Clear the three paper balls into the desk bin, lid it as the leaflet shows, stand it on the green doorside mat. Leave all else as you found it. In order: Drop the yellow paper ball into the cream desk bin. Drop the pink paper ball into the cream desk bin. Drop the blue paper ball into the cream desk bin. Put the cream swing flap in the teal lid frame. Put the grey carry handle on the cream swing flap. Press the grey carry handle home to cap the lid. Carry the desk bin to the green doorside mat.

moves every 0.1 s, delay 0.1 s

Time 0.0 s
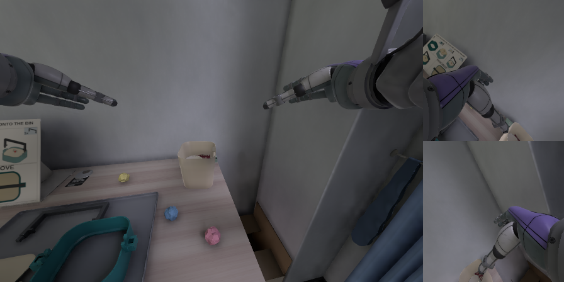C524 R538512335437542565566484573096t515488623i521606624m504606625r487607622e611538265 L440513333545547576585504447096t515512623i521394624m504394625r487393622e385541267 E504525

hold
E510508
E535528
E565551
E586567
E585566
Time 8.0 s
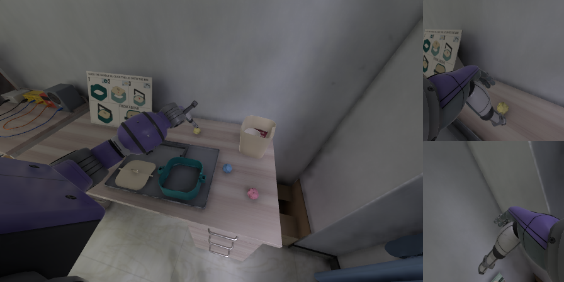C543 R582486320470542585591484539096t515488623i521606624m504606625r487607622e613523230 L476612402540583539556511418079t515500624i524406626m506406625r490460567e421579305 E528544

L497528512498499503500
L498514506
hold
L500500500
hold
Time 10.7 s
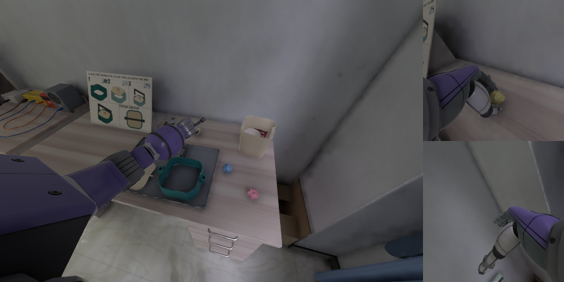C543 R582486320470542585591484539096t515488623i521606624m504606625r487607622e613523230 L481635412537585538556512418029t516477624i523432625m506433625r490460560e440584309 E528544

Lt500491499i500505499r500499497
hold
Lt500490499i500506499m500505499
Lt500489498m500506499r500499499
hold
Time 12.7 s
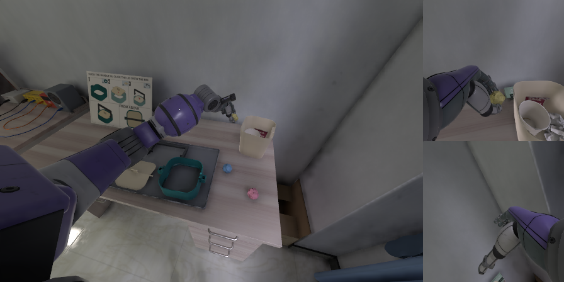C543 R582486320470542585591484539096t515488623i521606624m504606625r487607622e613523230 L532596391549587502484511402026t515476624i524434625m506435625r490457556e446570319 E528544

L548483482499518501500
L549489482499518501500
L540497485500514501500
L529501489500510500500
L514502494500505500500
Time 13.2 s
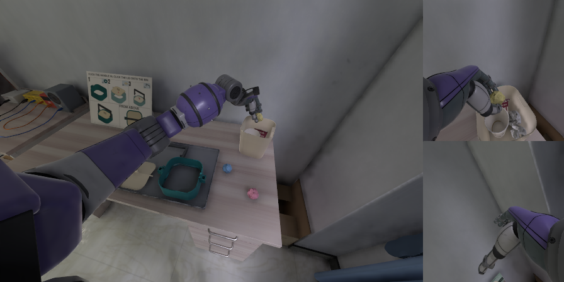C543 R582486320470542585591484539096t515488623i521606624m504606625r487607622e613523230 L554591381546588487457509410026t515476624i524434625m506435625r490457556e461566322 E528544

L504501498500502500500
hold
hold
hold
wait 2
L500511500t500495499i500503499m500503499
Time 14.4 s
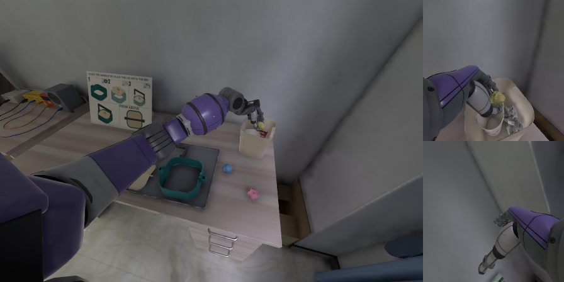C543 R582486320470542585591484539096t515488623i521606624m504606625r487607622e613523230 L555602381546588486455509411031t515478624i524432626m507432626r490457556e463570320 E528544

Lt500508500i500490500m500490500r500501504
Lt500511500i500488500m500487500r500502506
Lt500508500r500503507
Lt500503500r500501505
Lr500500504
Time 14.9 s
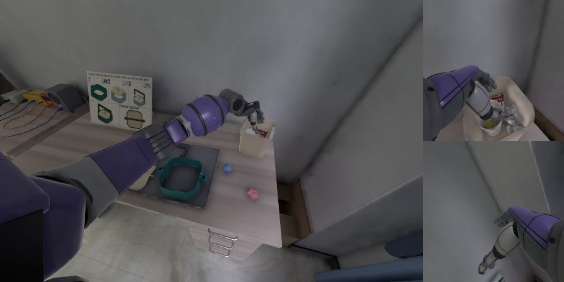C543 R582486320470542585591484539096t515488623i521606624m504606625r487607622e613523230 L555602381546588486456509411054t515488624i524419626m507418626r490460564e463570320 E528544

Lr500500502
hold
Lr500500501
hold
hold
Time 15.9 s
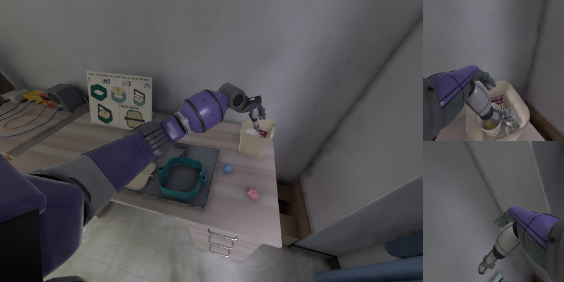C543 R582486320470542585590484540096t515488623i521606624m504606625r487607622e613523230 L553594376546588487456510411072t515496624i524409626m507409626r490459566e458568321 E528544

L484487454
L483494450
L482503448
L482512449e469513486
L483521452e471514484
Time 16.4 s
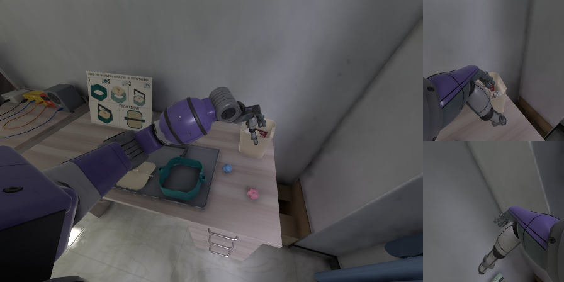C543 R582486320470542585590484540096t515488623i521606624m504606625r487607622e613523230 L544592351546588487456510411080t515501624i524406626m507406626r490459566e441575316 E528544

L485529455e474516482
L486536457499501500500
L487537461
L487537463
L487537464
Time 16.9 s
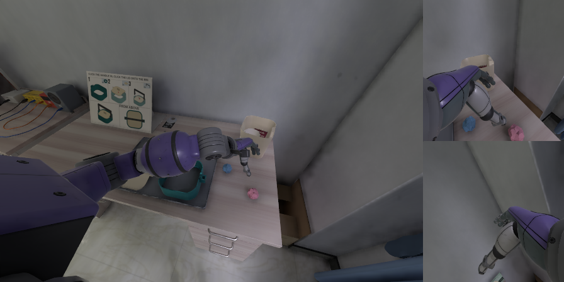C543 R582486320470542585590484540096t515488623i521606624m504606625r487607622e613523230 L536610329546588487455510411080t515501624i524406626m507406626r490459566e429584304 E528544

L490529471
L494521479
L497512489
hold
L500500500
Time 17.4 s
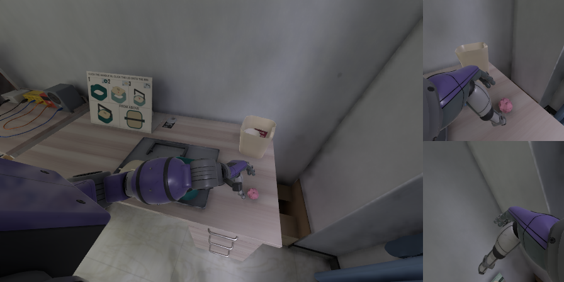C543 R582486320470542585591484539096t515488623i521606624m504606625r487607622e613523230 L533620319546588486455510411080t515501624i524406626m507406626r490459566e424589297 E528544

hold
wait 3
L504508499t500494500i500504500m500505500
L509516498t500488500i500510500m500511500
L511521497t500487500i500511500m500512500e510509495
L512521497t500488500i500511500m500512500e511509495
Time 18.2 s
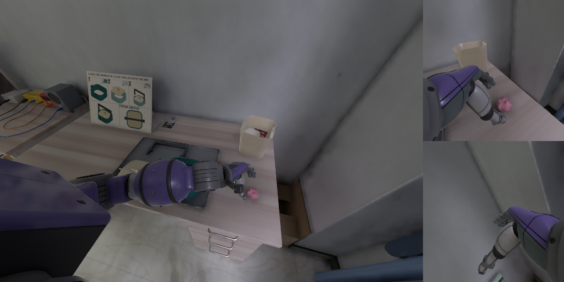C543 R582486320470542585591484539096t515488623i521606624m504606625r487607622e613523230 L536624319546588486455509411064t515493624i524413626m507413626r490459566e427591296 E528544

L510519497t500489500i500511500m500512500e510509494
L509518496t500490500i500512500m500513500e510509493
L508516498t500491500i500513500m500513500e509508494
L507513498t500491500i500506500m500506500e507506495
L504508499t500501500m500502499e504504497
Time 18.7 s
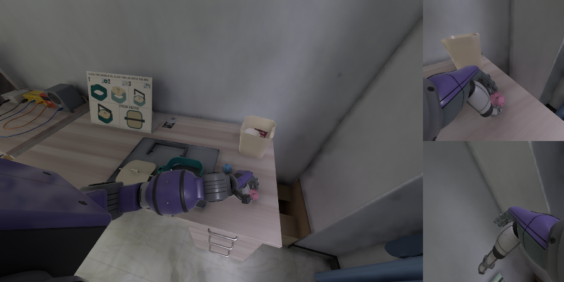C543 R582486320470542585591484539096t515488623i521606624m504606625r487607622e613523230 L541633317546588486455510411034t515479625i524430626m507431626r490459566e432596293 E528544

Lt500496499i499502499m500503498r500500499e502502499
Lt500492498i499505499m500505498r500500497
L500500500t500488497i499506498m500505498
Lr500500497
Lt501488498i499507499m499507499r500500497
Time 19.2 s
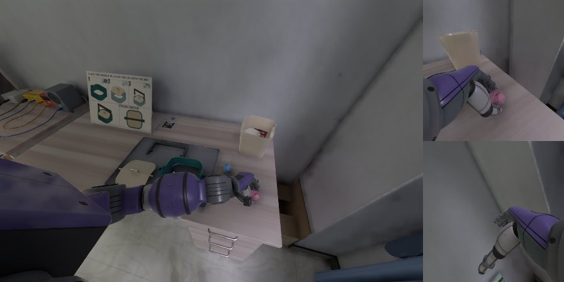C543 R582486320470542585591484539096t515488623i521606624m504606625r487607622e613523230 L541635317546588486455509411031t515478624i524432625m507432625r490459564e433596292 E528544

Lt501489498r500500497
Lr500500497
hold
Lt500493499i500503499m500503499r500499497
hold
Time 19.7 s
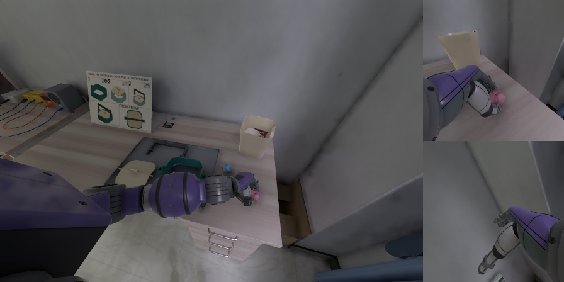C543 R582486320470542585591484539096t515488623i521606624m504606625r487607622e613523230 L541635317546588486455510411028t515477624i524433625m506434626r490459558e433596292 E528544

Lr500499498
Lr500499499
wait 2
L500488501
L501475503
L502465509
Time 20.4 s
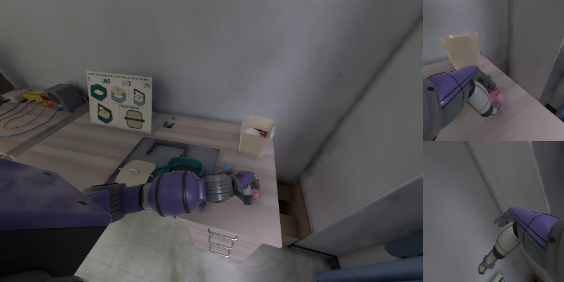C543 R582486320470542585591484539096t515488623i521606624m504606625r487607622e613523230 L541629318546588486455510411028t515476624i524433625m506434625r490458557e433595294 E528544

L503461515t500492499i499505500m500504499e505485521
L505458524e508482525
L506462531e510481525
L507463535e512481524
L507464536500499500500e513480523
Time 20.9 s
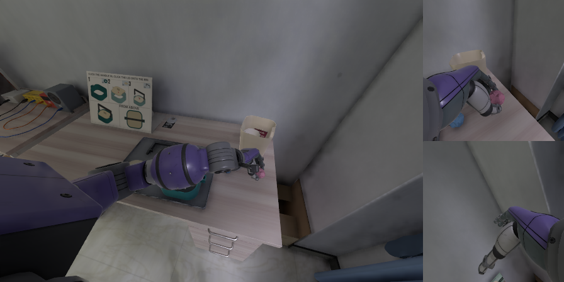C543 R582486320470542586591484539096t515488623i521606624m504606625r487607622e613523230 L544609331546588486455510411027t515476624i524434626m506435626r490458557e437586306 E528544

L507466537
L508469539
L509474542
L509478546
L509484548
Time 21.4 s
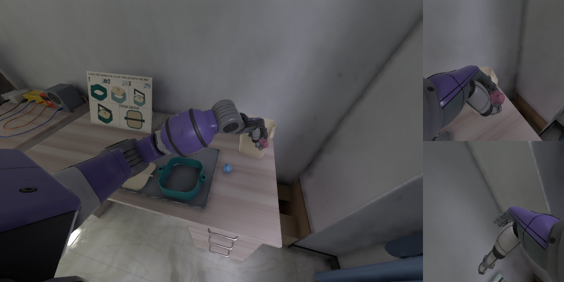C543 R582486320470542586591484539096t515488623i521606624m504606625r487607622e613523230 L549594353546588486456509411026t515476624i524434626m506435626r490458557e446576316 E528544

L509490548t501490498i500505498m500505498r500499499
L510494549t501489497
L509498547i499505498
L507501538
L505502528
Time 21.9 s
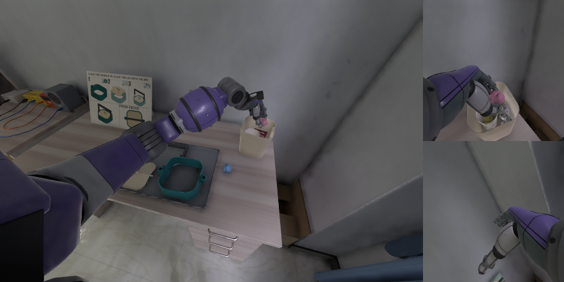C543 R582486320470542585591484539096t515488623i521606624m504606625r487607622e613523230 L554591377546588486456509411025t515475624i524434625m506435625r490457556e459568321 E528544

L503501514
Lt501492499
Lt501493499i500504499m500504499
Lm500503499
hold
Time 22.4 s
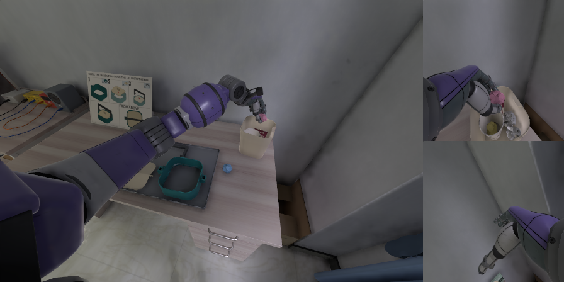C543 R582486320470542585591484540096t515488623i521606624m504606625r487607622e613523230 L555591381546588487456510411026t515475624i524435625m506435625r490457556e462566322 E528544

Lt500493498
hold
hold
L500512500t500496500i500502500m500502500e499501500
L500524500t500500501i500499500m500501500
L500528501500501500500t500501500m500499500
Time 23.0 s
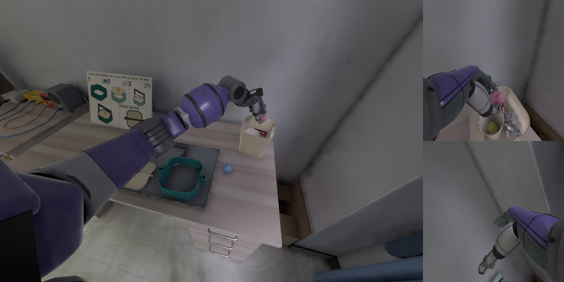C543 R582486320470542585591484539096t515488623i521606624m504606625r487607622e613523230 L555594381546588487456510411027t514476624i524434625m506435626r490457556e462568321 E528544

L501524500t500501500i500498500m500498500
L501514500t500501500i500498500m500497500
Lt500502500i500497500m500497500
Lt501507500i500491500m500490500r500502504
Lt501511500i500488500m500487500r500503506
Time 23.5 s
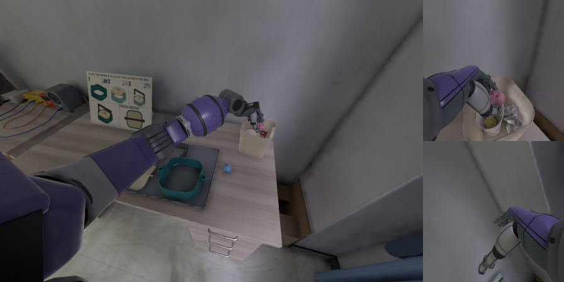C543 R582486320470542585591484539096t515488623i521606624m504606625r487607622e613523230 L555603381546588486455510411034t514479625i524431625m506431626r490457556e462570320 E528544

Lt500508500r500503507
Lt500503500r500501506
hold
Lm500500499
L500499500i499499500r500500501
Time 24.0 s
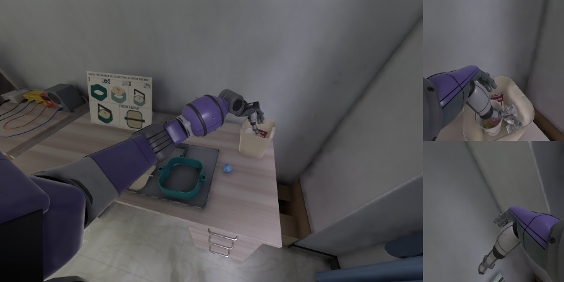C543 R582486320470542585591484539096t515488623i521606624m504606625r487607622e613523230 L555602381546588486455510411053t515487625i524420625m506419626r490460565e462570320 E528544

L499490500t500506500i499494500m500494500
L498477498500499500500t500512500i500488500m500488500
L491467493500498500500t500512500i500488500m500488500
L482464486500497500500
L473465479500496500500
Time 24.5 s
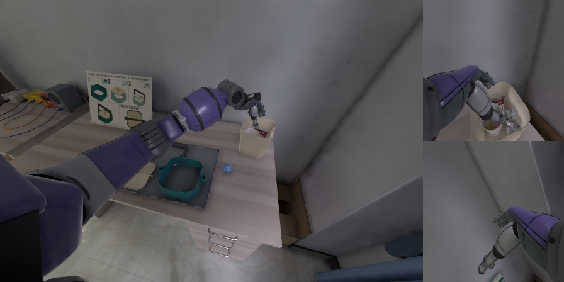C543 R582486320470542585590484540096t515488623i521606624m504606625r487607622e613523230 L551590378547588488458510410078t515500625i524406626m506407625r490460566e456568321 E528544

L468470475499495500500
L464478472499495500500e458497496
L462488470499496500500
L462505470499496501500
L466523473499496501500
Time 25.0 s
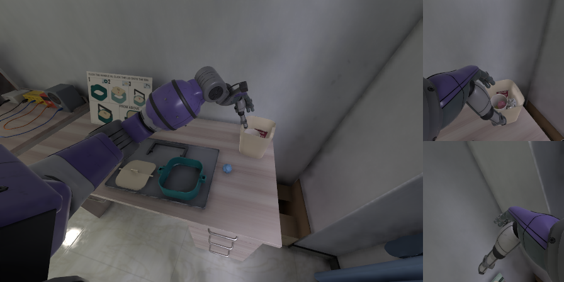C543 R582486320470542585590484540096t515488623i521606624m504606625r487607622e613523230 L532581364548588493466510406080t515501625i524406626m506406625r490460566e435568318 E528544

L471536476499496500500
L476543480499496500500
L478545482500496500500
L478546482500496500500
L478545482499495500500e477509478
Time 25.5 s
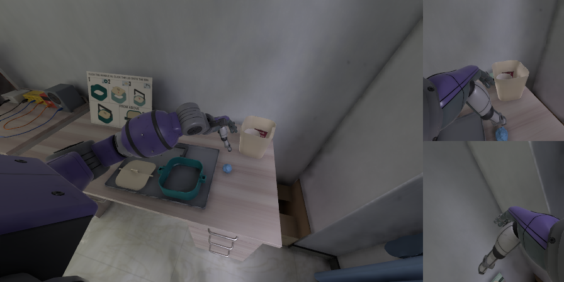C543 R582486320470542585590484540096t515488623i521606624m504606625r487607622e613523230 L518603353548588496474510404080t515501625i524406626m506406625r490460566e418575306 E528544

L479544483499495500500e480507479
L483537486500496500500
L488527490
L493515494500499500500
L497506498
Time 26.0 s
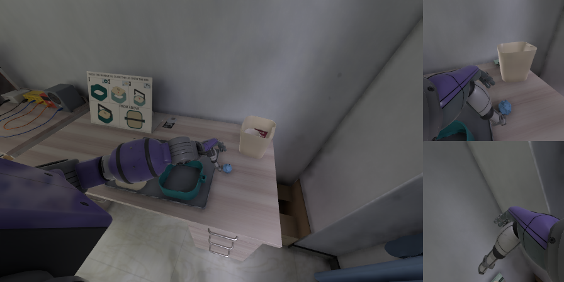C543 R582486320470542585590484540096t515488623i521606624m504606625r487607622e613523230 L511619347549587499480510403080t515501625i524406626m506406625r490460566e411578297 E528544

hold
hold
hold
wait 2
L504508500t500497500i500504500m500505500
L508517501t500491500i500509500m500510500
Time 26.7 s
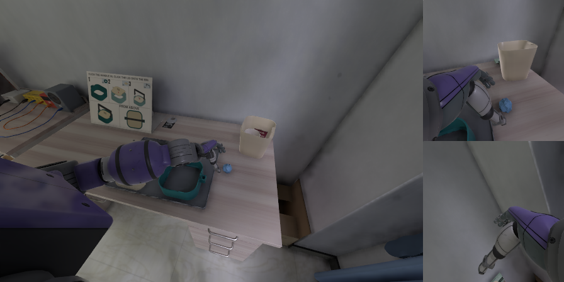C543 R582486320470542585591484539096t515488623i521606624m504606625r487607622e613523230 L511621347549587499480510403078t515500625i523407626m506407625r490460566e411579297 E528544

L511521501500499501500t500489500i500511500m500512500
L511521500t500490500i500511500m500512500
L510519500t500490500i500511500m500512500
L509518500t500490500i500512500m500512500
L509516500t500491500i500512500m500512500
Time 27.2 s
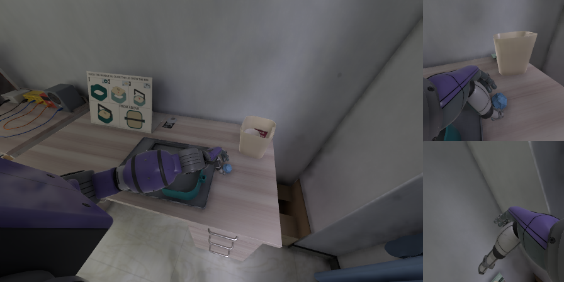C543 R582486320470542585591484539096t515488623i521606624m504606625r487607622e613523230 L516631347548588499481509402043t515484625i523425626m506426625r490460566e418587295 E528544

L508514499t500490500i500511500m500505500
L504508500t500490500i500506500m500505500
Lt500498499i500501499m500501499
Lt500495498i499503498m500504498r500500499
Lt501491497i499505498m500505498r500500497
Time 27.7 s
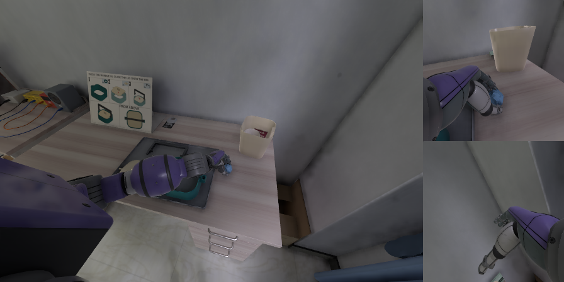C543 R582486320470542585591484540096t515488623i521606624m504606625r487607622e613523230 L519635347548588499481510402031t515479624i523432625m506433625r490460565e421589294 E528544

L500500500t501490498
Lt501489498i500505499m500506499r500500497
Lt500490498i500506499r500500497
hold
Lr500500497
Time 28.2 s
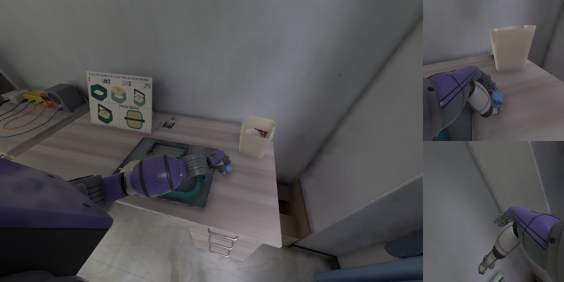C543 R582486320470542585591484539096t515488623i521606624m504606625r487607622e613523230 L519635347548588499481510402028t515477624i524434625m506434625r490460560e421589294 E528544

hold
Lr500499497
Lt501490498i499505499m500506498
hold
Lr500499499
hold
